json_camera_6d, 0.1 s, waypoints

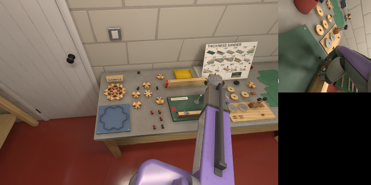R 534 104 891, -12 87 48, 99 6 15, 15, tips 15 23 122, 15 71 123, 6 36 87, -8 31 78, -19 32 70. Base. Camera 828, 0 -60 -80
{"arm": {"position": [0.534, 0.104, 0.891], "rotation": [-0.101, -0.488, 0.867, 0.987, 0.059, 0.148], "gripper": 0.015, "thumb": [0.015, 0.023, 0.122], "index": [0.015, 0.071, 0.123], "middle": [0.006, 0.036, 0.087], "ring": [-0.008, 0.031, 0.078], "little": [-0.019, 0.032, 0.070]}, "base": [0.000, 0.000, 0.000]}

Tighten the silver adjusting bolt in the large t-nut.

{"arm": {"position": [0.532, 0.116, 0.891], "rotation": [-0.059, -0.490, 0.870, 0.998, -0.005, 0.065], "gripper": 0.016, "thumb": [0.015, 0.023, 0.122], "index": [0.015, 0.072, 0.123], "middle": [0.006, 0.036, 0.086], "ring": [-0.008, 0.031, 0.077], "little": [-0.018, 0.032, 0.070]}, "base": [0.000, 0.000, 0.000]}
